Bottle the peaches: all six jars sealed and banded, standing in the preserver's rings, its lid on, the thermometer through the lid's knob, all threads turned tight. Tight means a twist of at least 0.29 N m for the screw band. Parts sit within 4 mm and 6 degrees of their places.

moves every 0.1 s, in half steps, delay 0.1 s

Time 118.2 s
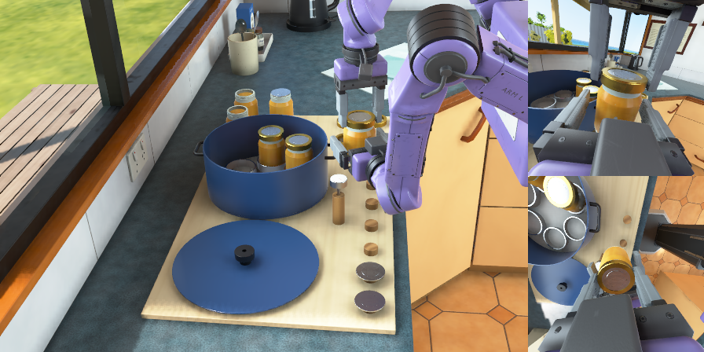C531 R537651540500600499599500516061e585561599 L535661544476500597597500524094e555583460

hold
hold
R500498508e497502510
R496498522e498504520
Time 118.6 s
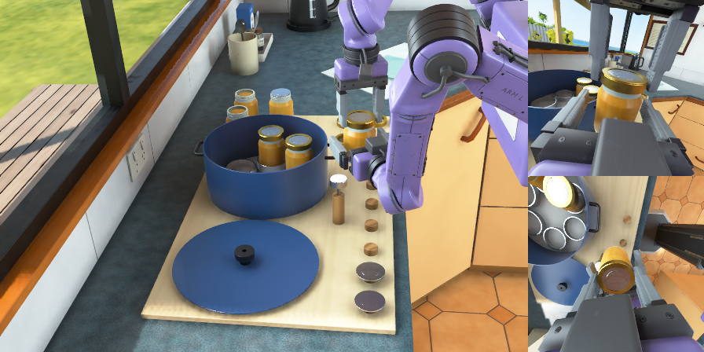C531 R537651540500600500599500516061e585561599 L535661544475500597597500525094e555583460

R492498537500482500500e495510538
R486496548500452500500e489520555
R481496551500414500500e478534571
R478498550500382500500e467548578
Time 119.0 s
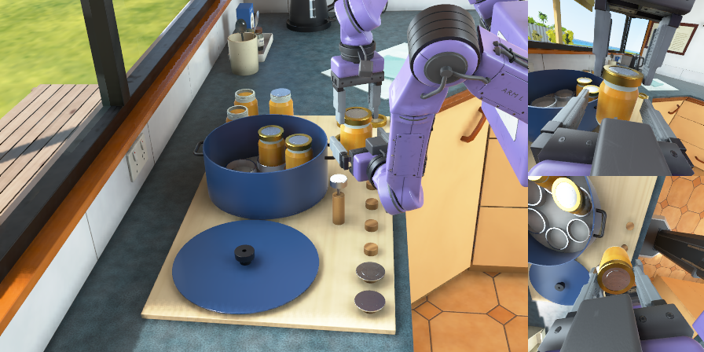C531 R535651546500600500594500535061e584564607 L535661544475500597597500525094e555583460

R471498544500362500500e460560576
R464498538500352500500e456568568
R458498530500350500500e454570558
R454498524500350500500e456572546
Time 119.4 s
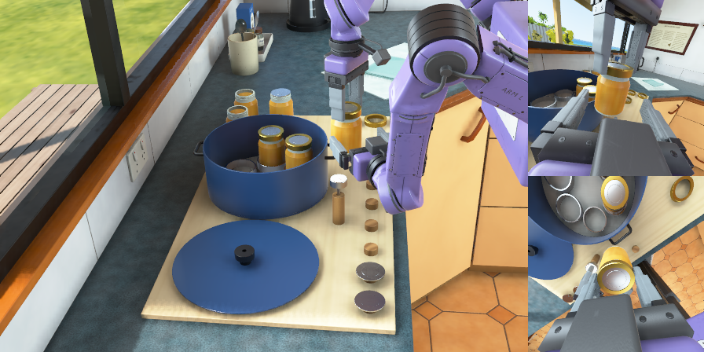C531 R530651552501600500542500591061e577574618 L535661544475500597597500525094e555583460

R451498519500348500500e457570534
R450498515500348500500e460570524
R449498510500348500500e460568516
R450498507500348500500e462566508
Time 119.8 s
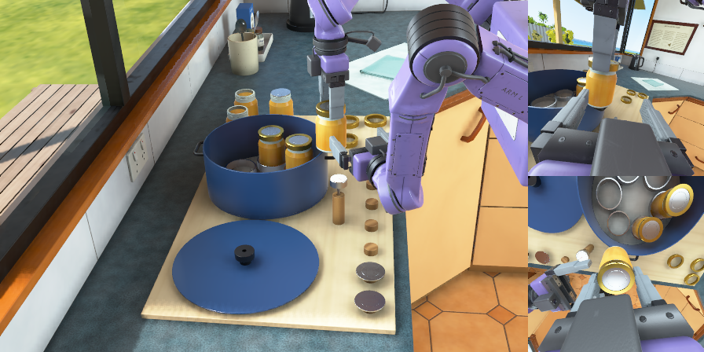C531 R522651555501600500460500592061e570585623 L535662544475500597597500525094e555583460

R448496506500348500500e463566504
R448496506499348502500e467564499
R449498504500348500500e469560493
R449498504500348500500e470560489
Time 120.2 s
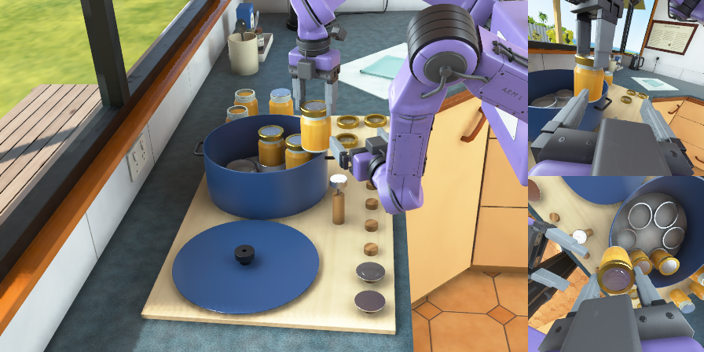C531 R513651556500600501405500531061e564595623 L535662544475500597597500525094e555583460

R451498503500354500500e471558485
R453498503500360500500e475556485
R462498502498382499500
R470498502500410500500
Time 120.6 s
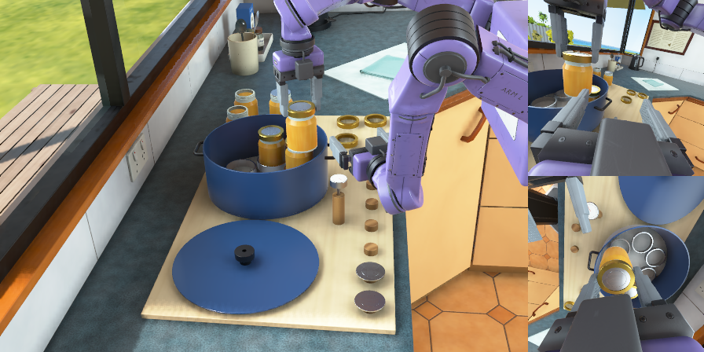C531 R506651557500600501410501456061e560604620 L535662544475500597597500525094e555583460

R483496501499442502500
R492498500499470502500
R498496499
hold
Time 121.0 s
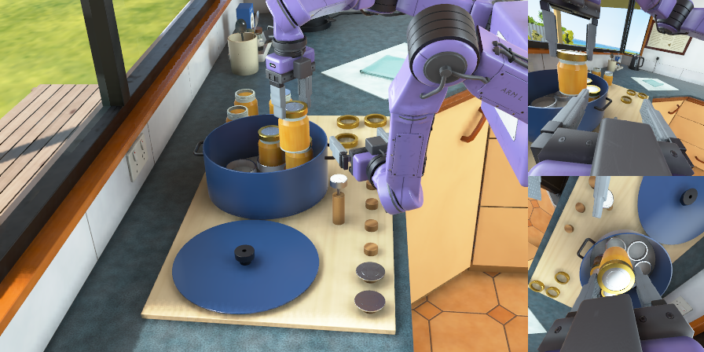C531 R503651557500600500424500434061e559607619 L535661544475500597597500525094e555583460

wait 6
R502496499
hold
hold
R502508501
R500524500
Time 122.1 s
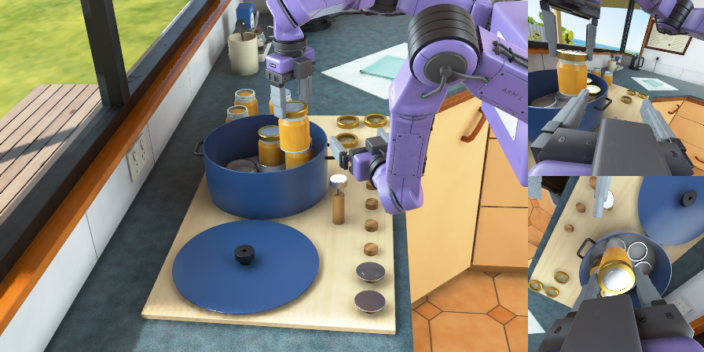C531 R503651557500600500424500434061e559607619 L535661544475500597597500525094e555583460

R499554502
R498580501e494548507
R499600504e493562509
R499608502
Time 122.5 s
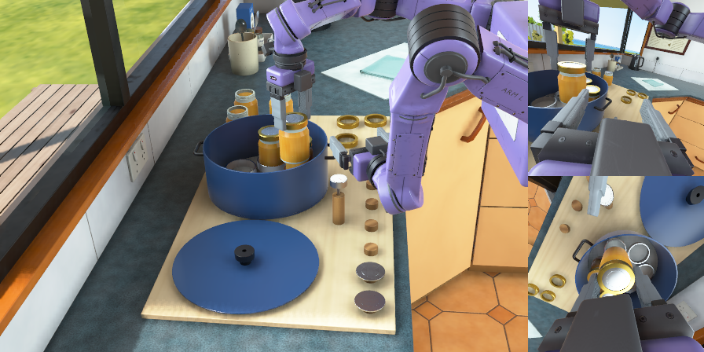C531 R503662557500600500424500435061e558613620 L535661544475500597597500525094e555583460

R502596501
R502580501
R502558501
R502544501
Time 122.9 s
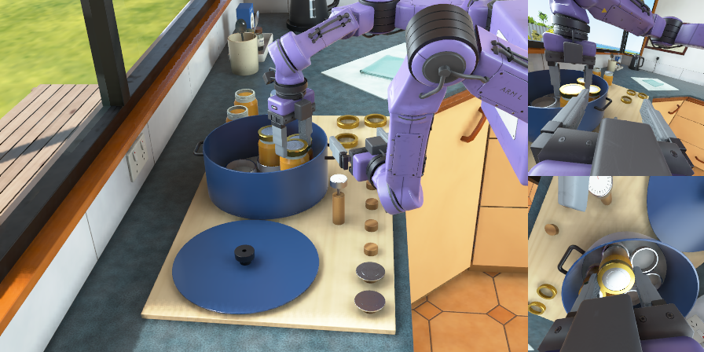C531 R503677557500600500425500434061e558620621 L535662544475500597597500525094e554583460

R502534501
R502528501
R502518501
R500508500
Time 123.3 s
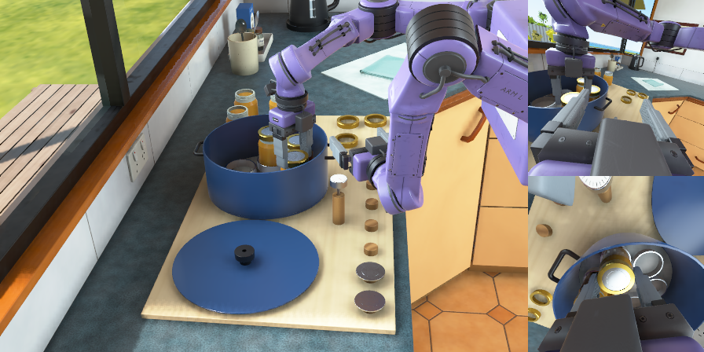C531 R503682557500600500424500434061e558623621 L535662544475500597597500525094e554583460

hold
hold
hold
R500498500500500500500
hold
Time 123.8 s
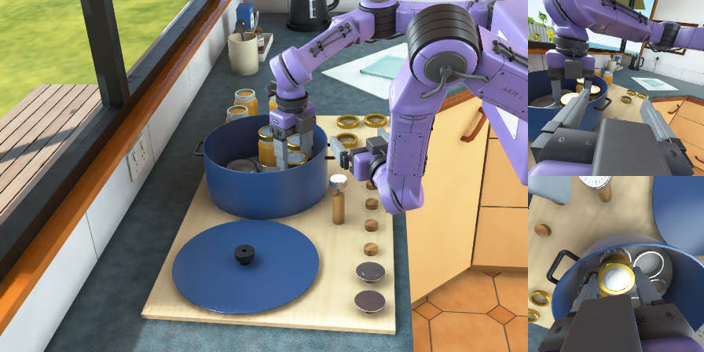C531 R503682557499600500424500434061e558623621 L535661544475500597597500525094e554583460

hold
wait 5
R500498500500500500511
R500500500
hold
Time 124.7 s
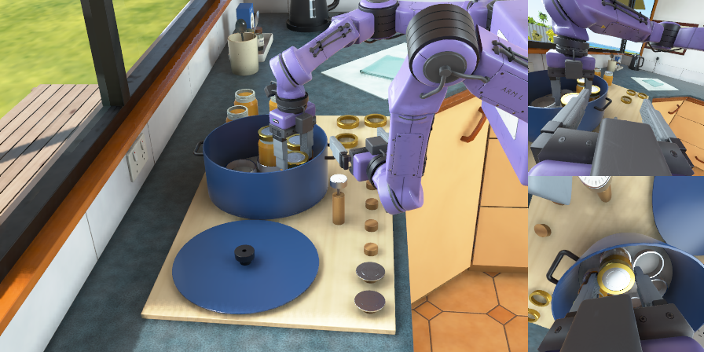C531 R503682557499600500424499434072e558622621 L535661544475500597597500525094e554583460

hold
hold
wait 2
R500500500501500498500
hold
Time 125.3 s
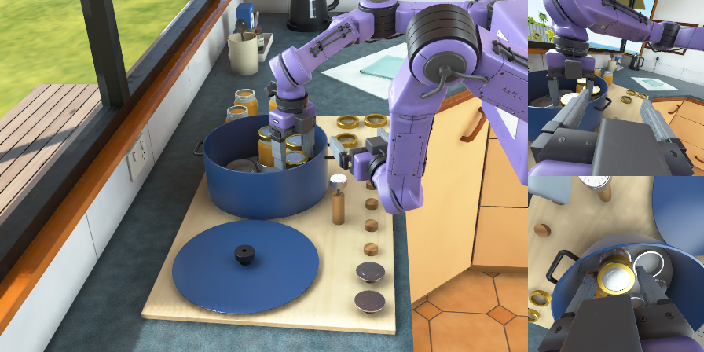C531 R503682557499600500424500434072e558623621 L535661544475500597597500525094e554583460

hold
hold
R500488500
R500472500
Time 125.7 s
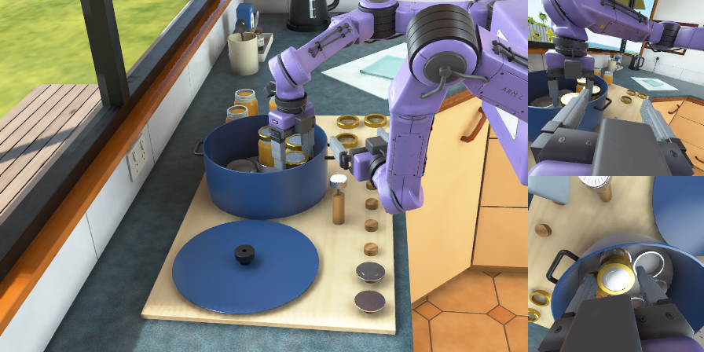C531 R503682557500600501424500434072e558622620 L535661544475500597597500525094e554583460

R501440502500496500500
R506416508500490500500e506464510
R521408529500482500500
R540420557500476500500
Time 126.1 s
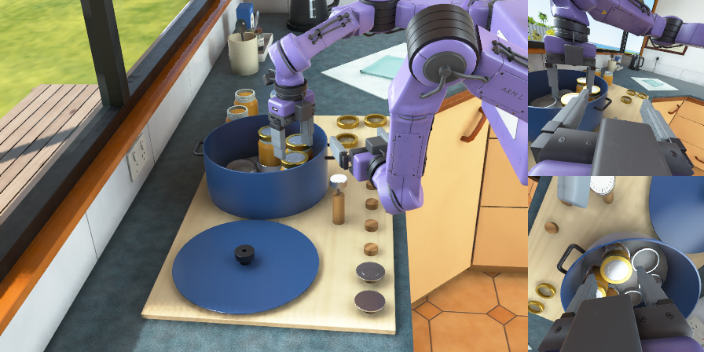C531 R503673558500600500426500432072e558619621 L535661544475500597597500525094e554583460

R562450590500468500500
R575480615500464500500e575502611
R586508628501460498500e593522620
R589528631501458498500e605532615
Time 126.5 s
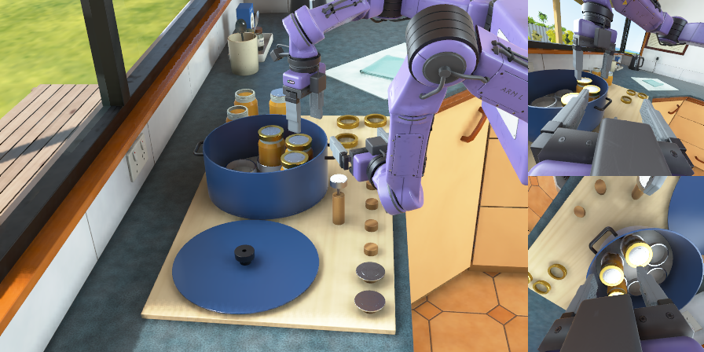C531 R514665574499600500441499419072e569616638 L535662544475500597597500525094e554583460

R590540630501458498500e615536608
R590548630501460498500e624532598
R588552629501466498500e633532581
R588554629501472498500
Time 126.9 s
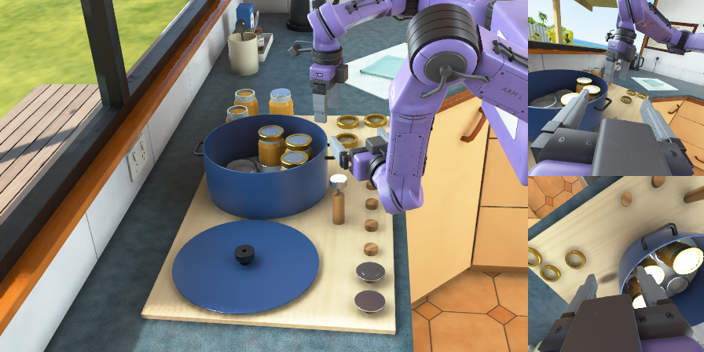C531 R528671595499600500460499408072e588621654 L535661544475500597597500525094e554583460

R588556629
R588554629
R588554629
R589554627
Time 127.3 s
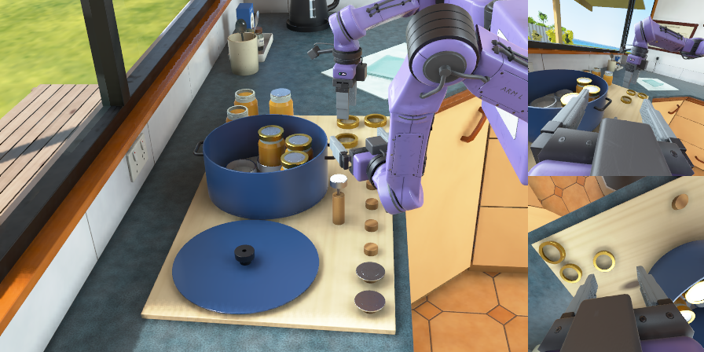C531 R541680615499600500467499406072e611623663 L535661544475500597597500525094e554583460

R587552627
R587554625
R581552619
R572554606
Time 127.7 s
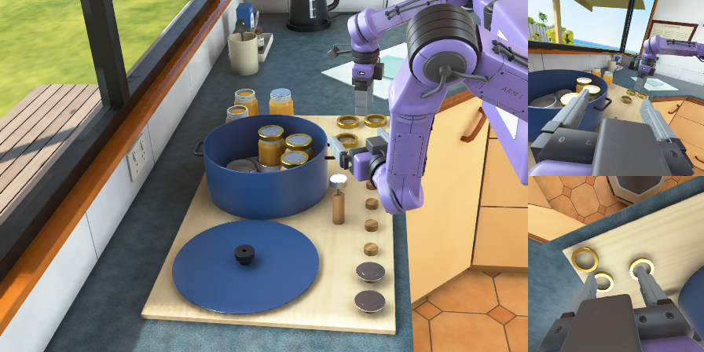C531 R555689635499600500467499406072e634621663 L535661544475500597597500525094e554583460

R553550577
R532544547
R515528521
R506514508
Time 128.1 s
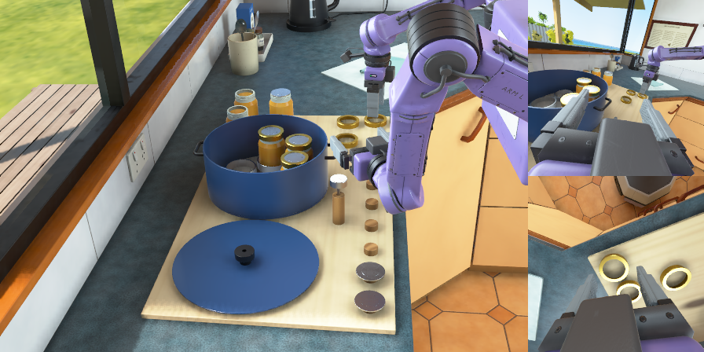C531 R562696645500600500467499406072e641620662 L535661544475500597597500525094e554583460

R501504502
hold
hold
hold
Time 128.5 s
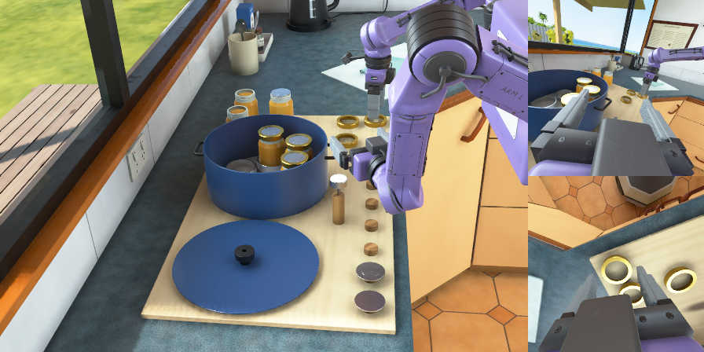C531 R562697646500600500467500406072e642620662 L535661544475500597597500525094e554583460

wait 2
R498506499
R499516498
R499530498
R500542500
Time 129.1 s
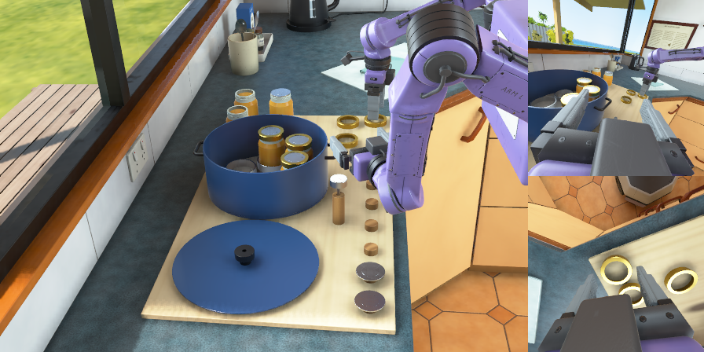C531 R562698646500600500467500406072e642620662 L535661544475500597597500525094e554583460

R500540500
R500534500
hold
hold
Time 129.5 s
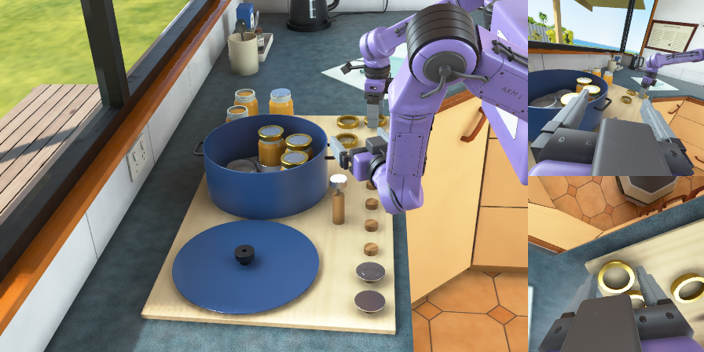C531 R562705646500600500467500406072e639621662 L535661544475500597597500525094e554583460

hold
hold
R500500500500500500478
hold
hold
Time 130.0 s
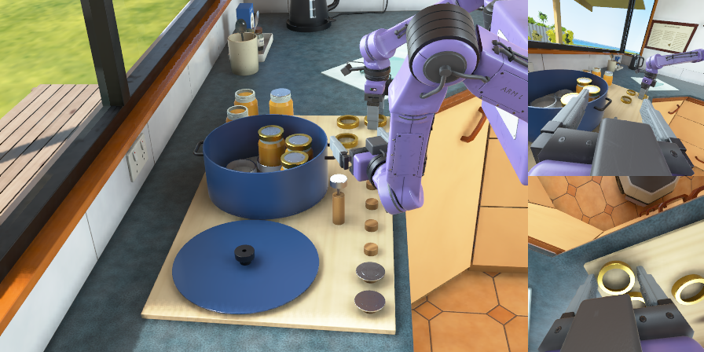C531 R562705646500600500467500406061e639621662 L535661544475500597597500525094e554583460

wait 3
R500486500
R498470499500498500500
R485442502500492500500
R464422502500484500500
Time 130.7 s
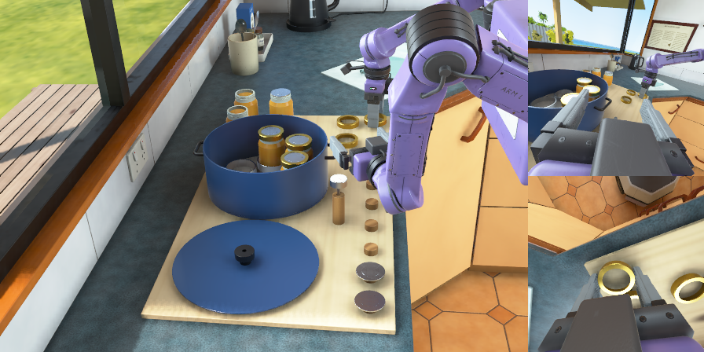C531 R562703646500600500467500406061e640621662 L535661544475500597597500525094e554583460

R429412507500476500500
R397414512500472500500
R369426515500470500500
R354438517500468500500
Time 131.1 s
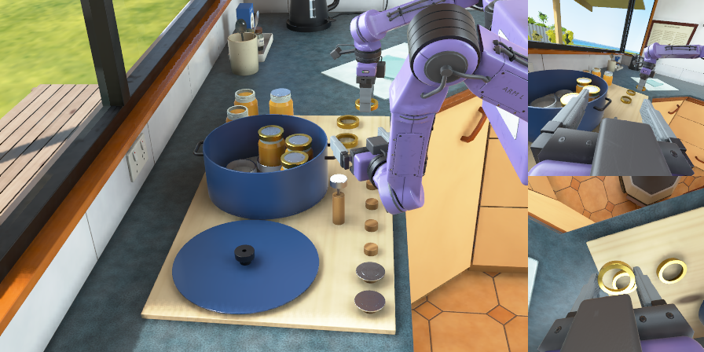C531 R551689647500600500479500402061e630622664 L536661544475500597597500525094e554583460

R348448517500468500500
R345454518502468501500e355510482 Le501500498
R343458518502468501500
R344462516501468502500
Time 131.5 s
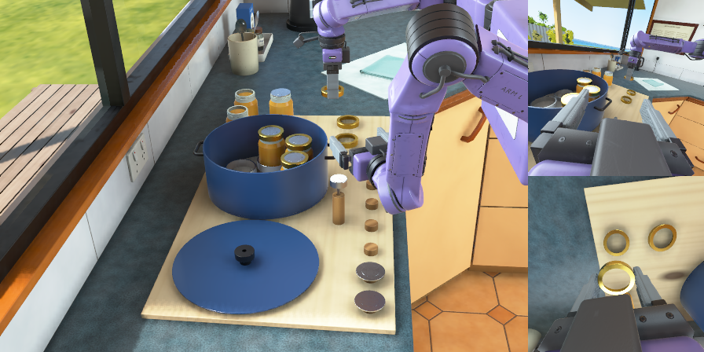C531 R527680650501600500497500400061e606623662 L535661544475500597597500525094e554583460

R350468516501470502500
R365474516501472502500
R399492513501478502500
R435508509501484502500
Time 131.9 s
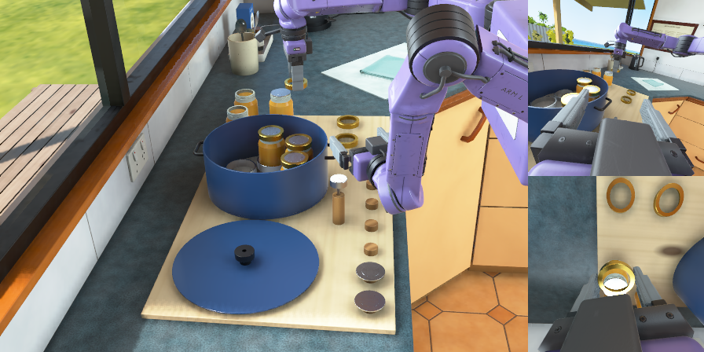C531 R506676652501600499512499401061e589623655 L535661544475500597597500525094e554583460

R467514505
hold
hold
hold
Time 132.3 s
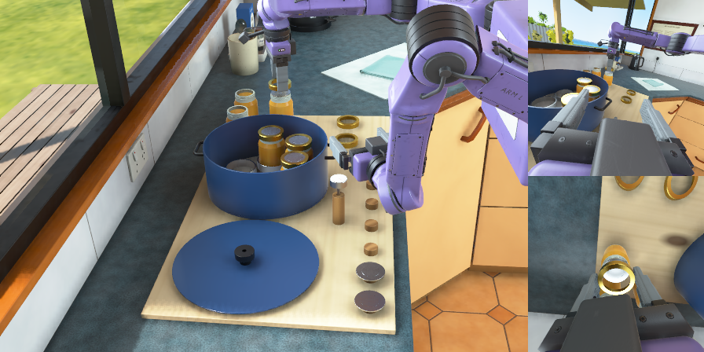C531 R497677653500600500519500402061e581623650 L535661544475500597597500525094e554583460

hold
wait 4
R500506500
R501512498
R502524499
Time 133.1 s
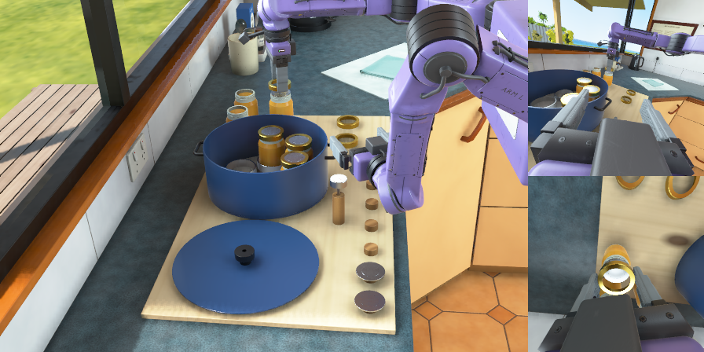C531 R497677653500600500519500402061e581623650 L535661544475500597597500525094e554583460

R502532499e502518501
R502532501
R500526500
R500516500
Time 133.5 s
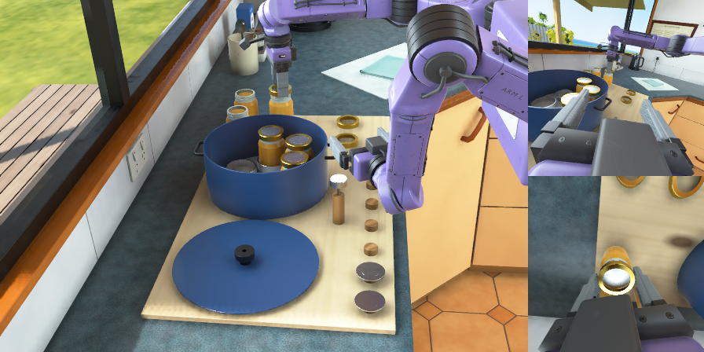C531 R497681653500600500519500402061e581625650 L535661544475500597597500525094e554583460

R500508500500504500500
R500508500500522500500
R500508500500548500500
R500508500500586500500
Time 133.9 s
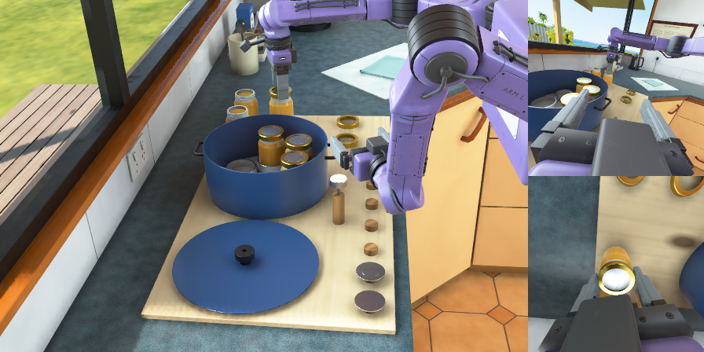C531 R497682653500600500517500401061e581626650 L536661544475500597597500525094e554583460

R500508500500618500500e498494501
R500510500500640500500e500496500
R500510500500648500500e496496501
R500510500500652500500e500494500
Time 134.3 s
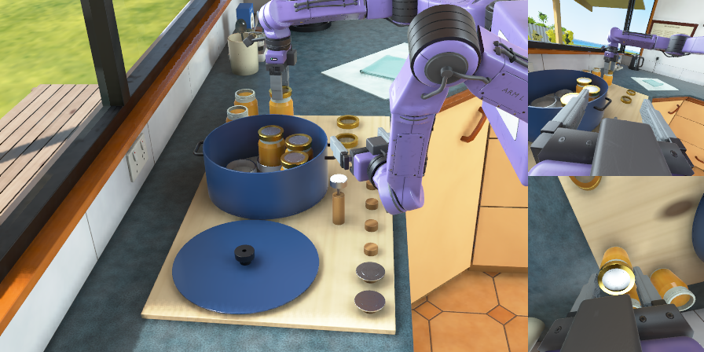C531 R497682653499600500454500411061e581624650 L536661544475500597597500525094e554583460

R500510500498652499500
R500510500498652499500
R500510500498652499500
R502510501498652499500e498488499
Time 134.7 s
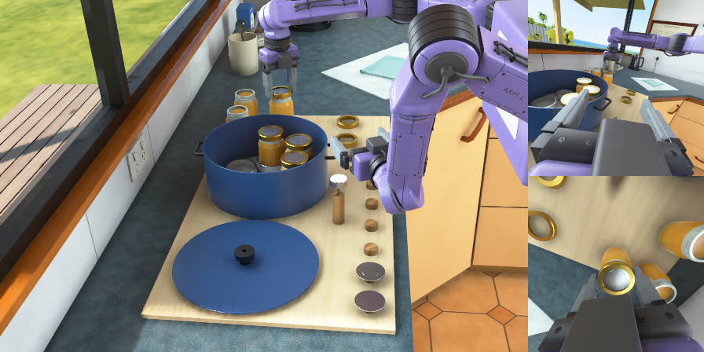C531 R497683653500600500403500474061e581622650 L536661544475500597597500525094e554583460

R502510501498652499500e500492500
R502510501498652499500e501494498
R502510501498652499500e498492499
R502510501500652500500e498490499
